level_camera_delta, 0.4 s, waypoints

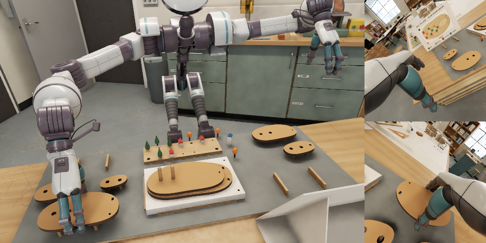R -316 545 474, 0 100 -1, 22 -1 -98, 113, tips 21 -8 153, 30 125 155, 6 124 155. L 543 352 989, 0 100 0, -15 0 99, 119, tips 21 14 152, 30 -130 154, 6 -130 154. Base. Camera 1393, -3 51 86, 100 6 0

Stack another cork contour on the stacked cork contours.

R634433560501501501485t500513503i500492502m500496500 L500500500 B500500500
